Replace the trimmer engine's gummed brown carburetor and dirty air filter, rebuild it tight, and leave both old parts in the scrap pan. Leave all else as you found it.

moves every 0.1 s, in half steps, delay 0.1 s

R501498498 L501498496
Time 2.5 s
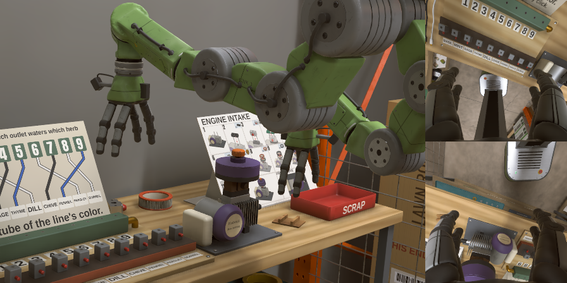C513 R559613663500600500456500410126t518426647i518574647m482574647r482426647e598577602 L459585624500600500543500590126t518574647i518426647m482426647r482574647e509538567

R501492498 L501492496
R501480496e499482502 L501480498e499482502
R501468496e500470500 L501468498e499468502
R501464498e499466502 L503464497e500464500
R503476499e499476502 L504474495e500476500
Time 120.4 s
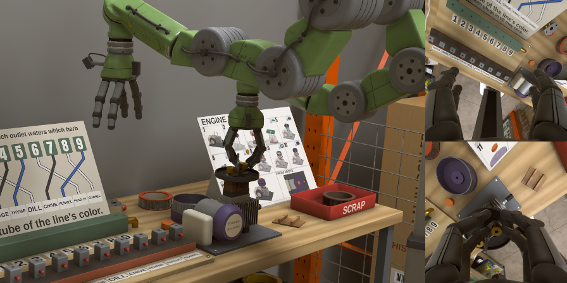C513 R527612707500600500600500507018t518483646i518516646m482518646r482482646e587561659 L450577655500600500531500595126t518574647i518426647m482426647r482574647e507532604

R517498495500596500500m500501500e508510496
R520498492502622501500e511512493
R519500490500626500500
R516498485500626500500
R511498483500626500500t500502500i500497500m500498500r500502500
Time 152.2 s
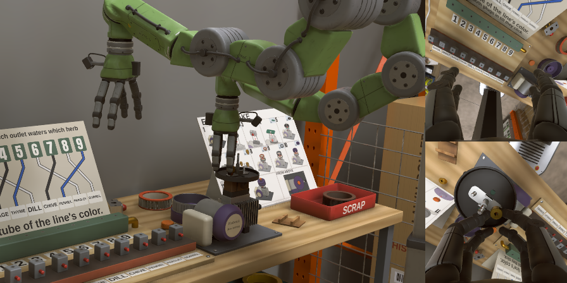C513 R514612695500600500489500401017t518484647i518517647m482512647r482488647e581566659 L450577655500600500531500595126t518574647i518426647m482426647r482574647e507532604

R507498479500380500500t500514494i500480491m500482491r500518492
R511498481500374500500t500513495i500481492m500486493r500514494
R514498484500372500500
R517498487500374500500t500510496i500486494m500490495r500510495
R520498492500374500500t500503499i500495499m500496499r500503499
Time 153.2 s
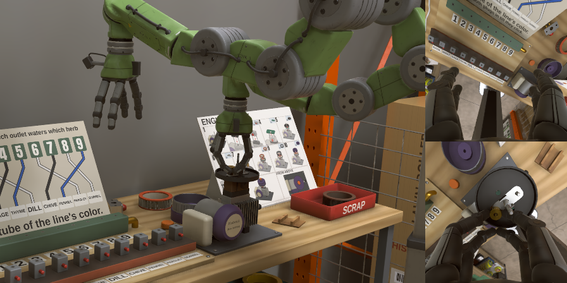C513 R519612689500600500600500506019t518482646i518517646m482507645r482492644e588559655 L450577654500600500531500595126t518574647i518426647m482426647r482574647e507532604

R483500505500620500500t500499500
R485498507500626500500i500501500m500508501r500493501
R488498510500626500500m500509501r500492501
R491498514500626500500t500502500i500498500m500502502r500499502
R496500516500626500500t500505500i500495500
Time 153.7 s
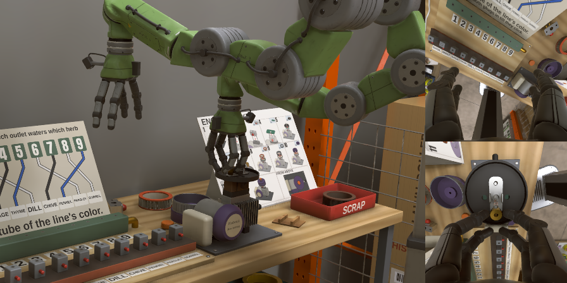C513 R515612692500600499552500414023t518481646i518520646m482515646r482484645e583564658 L450577654500600500531500595126t518574647i518426647m482426647r482574647e507532604

R499498515500618500500r500503501
R501498509501576498500t500502500i500495500r500502500
R501498503501522498500t500503499i500495498m500495498r500505498
R503500491500456500500t501508496i500489495m500488494r500512495
R506500483500406500500t501513494i500482492m500482491r500518492
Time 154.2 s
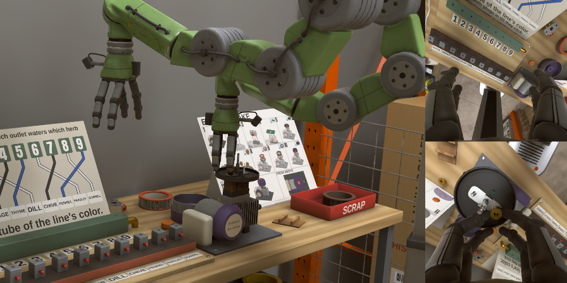C513 R514612695500600500489500401017t518484647i518517647m482512647r482488646e581566659 L450577655500600500531500595126t518574647i518426647m482426647r482574647e507532604

R509498480502380501500t500512495i500483493m500487494r500513494
R511498481500372500500t500512495i500482492m500488494r500512494
R516498485500372500500e516476491
R519498488500372500500t500509497i500487495m500491496r500509496e518474492
R520498492500374500500t500503499i500495499m500497499r500503499
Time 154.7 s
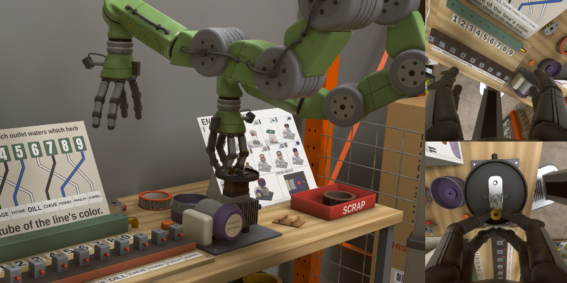C513 R516612690500600500582500443014t518485646i518515646m482505643r482494644e585561656 L450577654500600500531500595126t518574647i518426647m482426647r482574647e507532604

R520498497500382500500t500499500i500501500m500501500r500499500
R513498498500422500500t500499500i500501500m500501500r500499500
R504498499500476500500t500498500i500502500m500502500r500498500
R494500500500544500500t500498500i500502500m500502500r500498500
R487498500500596500500i500502500m500502500r500498500
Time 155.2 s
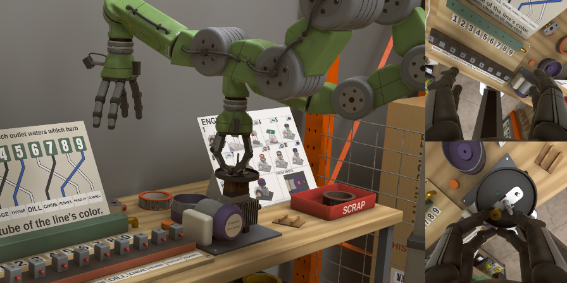C513 R519612689500600500600500506019t518482647i518518646m482507644r482492644e588559655 L450577654500600500531500595126t518574647i518426647m482426647r482574647e507532604

R484498503500622500500i500502500
R485498507500626500500t500501500m500506501r500494501
R487498512502626501500t500501500i500500501m500508502r500492502
R491498514500624500500t500502500i500498500m500502502r500498502
R496498516500624500500t500505500i500495500
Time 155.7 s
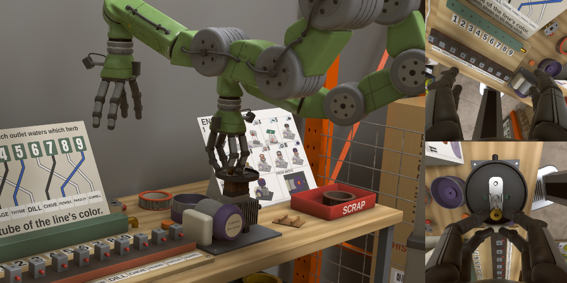C513 R515612691500600500561500420022t518482646i518520647m482513645r482487645e583563657 L450577654500600500531500595126t518574647i518426647m482426647r482574647e507532604

R499500515500618500500i500494500
R501500509502576501500t500501500i500498500m500499500r500501500
R502498501500524500500t500505497i500491496m500493497r500507497
R503500491500456500500t501511495i500484493m500486494r500514494
R506500483500406500500t501514494i500481491m500483492r500517492e506480494
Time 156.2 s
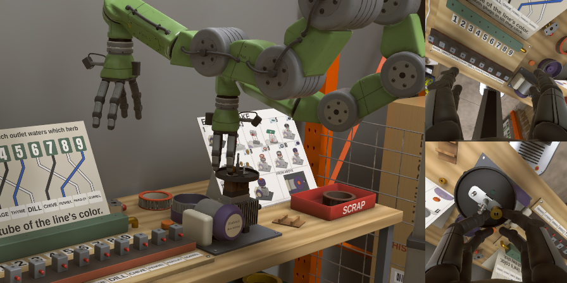C513 R514612694500600500491500400016t518484646i518516647m482509645r482490645e581566659 L450577655500600500531500595126t518574647i518426647m482426647r482574647e507532604

R509498480500378500500m500488494
R513498481500374500500t500513495i500481492m500488495r500512494
R514498484500372500500
R517498487500372500500t500510496i500486494m500491496r500509496
R520498492500374500500t500503499i500495499m500497499r500503499
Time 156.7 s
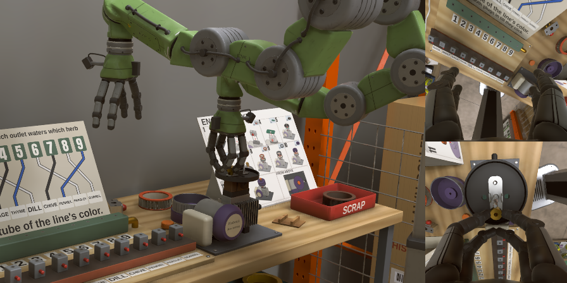C513 R515612690500600500576500435014t519485646i518515646m482505644r482494644e584562657 L450577654500600500531500595126t518574647i518426647m482426647r482574647e507532604

R520498497500382500500t500499500i500501500m500501500r500499500
R515498499500424500500t500499500i500501500m500502500r500499500
R506498500500478500500t500498500i500502500r500498500
R494500500500544500500t500498500m500502500r500498500
R487500502500594500500i500502500m500502500r500498500
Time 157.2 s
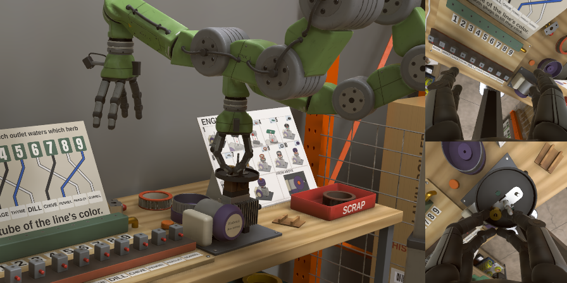C513 R519612689500600500600500506019t519482647i518518647m482507644r482492644e588559655 L450577654500600500531500595126t518574647i518426647m482426647r482574647e507532604

R484498503500620500500
R485498505500626500500m500505501r500495501
R488498510502626501500m500508502r500493502
R491498514502626501500t500503500i500497500m500503502r500498502
R495498515500626500500t500505500i500495500m500500502
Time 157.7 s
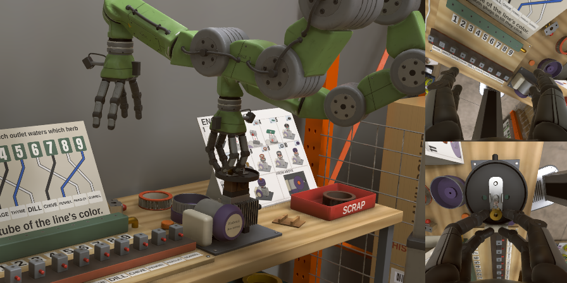C513 R515612692500600500552500414022t519481647i518519647m482514645r482486645e583564658 L450577654500600500531500595126t518574647i518426647m482426647r482574647e507532604

R498498516500618500500t500505500e485510512
R500498511500576500500t500501500i500499500m500499500e491502507
R502498501500522500500t500505497i500491496m500493497r500507497
R504500489500456500500t501510495i500483493m500486493r500514494
R506500483500404500500t501514494i500480491m500483492r500517492
